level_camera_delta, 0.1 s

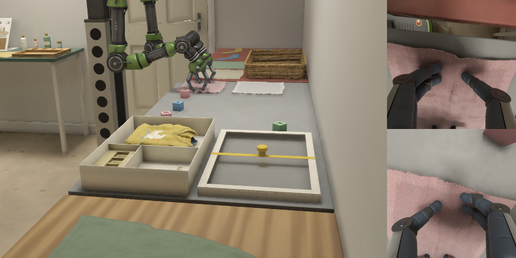R 8 542 2247, 0 100 0, -99 0 -11, 32, tips 0 -26 145, 12 23 146, -12 23 146. L 46 542 2417, 0 100 0, 98 0 -19, 33, tips 0 26 146, 12 -24 147, -12 -24 147. Base. Camera 560, -1 32 95, 100 3 0

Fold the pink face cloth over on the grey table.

R499505500500500501493t500506499i500496499m500496499 L500504500500500500487t500490497i500506498m500506498 B500500500
